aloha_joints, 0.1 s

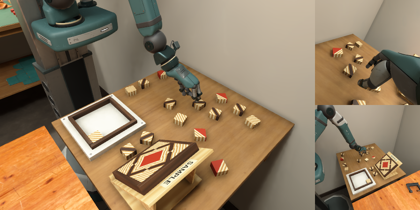R joints -13 42 118 -22 20, 584 148 73, 6 22 -97, 100 -4 5, 28, tips 15 18 125, 15 77 126, 6 44 74. Torso joints 760. Base. Camera 913 -381 575, -51 54 -67, 73 68 0
[-0.228, 0.738, 2.064, -0.387, 0.342, 0.29, 0.015, 0.018, 0.125, 0.015, 0.077, 0.126, 0.006, 0.044, 0.074, 0.760, 0.000, 0.000, 0.000]

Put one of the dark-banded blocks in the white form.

[-0.281, 0.788, 1.972, -0.323, 0.422, 0.29, 0.015, 0.018, 0.124, 0.015, 0.077, 0.126, 0.006, 0.044, 0.074, 0.760, 0.000, 0.000, 0.000]
